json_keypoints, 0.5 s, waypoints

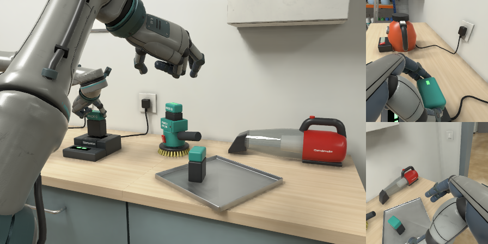R 385 -345 329, 56 47 -68, 64 -77 -1, 79, tips 15 1 122, 24 95 121, 6 95 123, -9 31 78, -18 32 70. L 605 198 141, 64 19 -75, 28 -96 0, 53, tips 14 -13 122, 23 -81 123, 6 -81 123, -8 -28 64, -17 -31 56. Camera -62 -728 359, 77 60 -22, 62 -79 0
{"right": {"points": [317.6, -401.2, 410.9, 352.9, -306.5, 329.4, 416.5, -382.7, 328.8], "thumb": [15.4, 0.6, 122.0], "index": [23.6, 94.9, 121.5], "middle": [6.4, 94.9, 122.9], "ring": [-8.6, 31.0, 77.9], "little": [-18.4, 32.1, 70.0]}, "left": {"points": [528.6, 175.5, 230.7, 615.5, 163.0, 141.1, 595.0, 233.0, 141.1], "thumb": [14.2, -12.6, 122.5], "index": [23.4, -80.5, 122.9], "middle": [5.5, -80.6, 123.0], "ring": [-8.2, -28.4, 64.2], "little": [-17.0, -31.1, 56.4]}}

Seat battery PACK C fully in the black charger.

{"right": {"points": [317.1, -400.7, 411.2, 352.4, -306.0, 329.7, 416.0, -382.2, 329.1], "thumb": [15.4, 0.4, 122.0], "middle": [6.4, 95.0, 122.9], "ring": [-8.9, 30.7, 77.5], "little": [-17.8, 32.4, 70.0]}, "left": {"points": [527.5, 176.0, 218.5, 612.5, 170.1, 128.9, 596.0, 226.6, 128.9], "thumb": [18.0, -45.0, 113.1], "index": [22.0, -62.7, 121.0], "middle": [5.4, -63.5, 118.8], "ring": [-8.7, -28.5, 62.4], "little": [-16.3, -31.2, 57.2]}}
